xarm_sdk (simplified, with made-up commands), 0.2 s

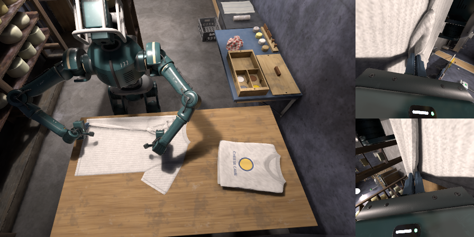R 220 -289 29, -75 1 -67, 67 -1 -75, 4. L 331 205 35, -75 1 -66, -66 2 75, 3. Base. Camera 857 296 1060, -52 2 -85, 7 100 -3
right.set_servo_cartesian([220.2, -289.3, 28.9, -131.8, 0.2, 89.4])
right.set_gripper_position(34)
left.set_servo_cartesian([330.9, 205.3, 34.9, 131.5, -0.3, -91.2])
left.set_gripper_position(27)
base.move(0.0, 0.0, 0.0)

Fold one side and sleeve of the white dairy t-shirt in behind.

right.set_servo_cartesian([217.7, -289.3, 31.4, -131.8, 0.2, 89.4])
right.set_gripper_position(103)
left.set_servo_cartesian([328.4, 205.3, 37.4, 131.4, -0.3, -91.2])
left.set_gripper_position(97)
base.move(0.1, 0.1, 0.0)
